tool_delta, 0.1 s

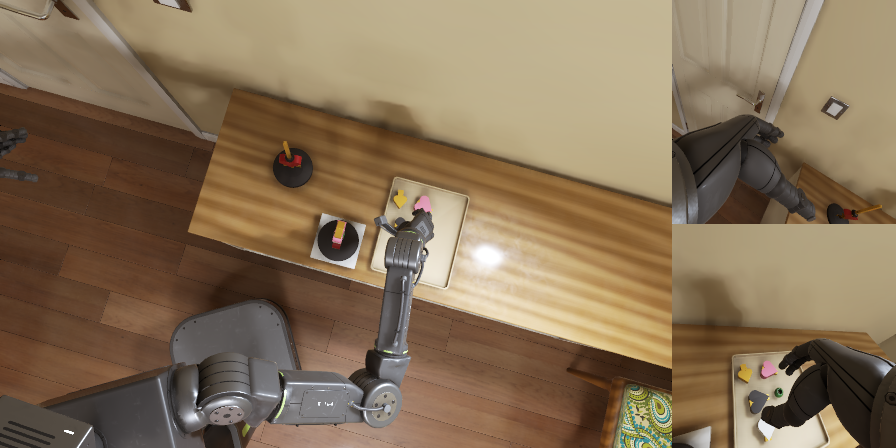R 178 1164 148, -23 96 14, 83 12 55, 51, tips 13 7 104, 20 71 105, 6 71 105, -9 34 55, -18 33 50. L -552 867 233, 81 53 24, 40 -20 -89, 81, tips 13 10 103, 18 -89 104, 3 -89 105, -11 -90 102, -24 -88 86. Base. Camera 1357, 1 99 12, 100 -1 0

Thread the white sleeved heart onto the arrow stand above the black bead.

R462512550501480513499t500500500i500500500m500500500r500500499l501500499 L500500500 B500500500
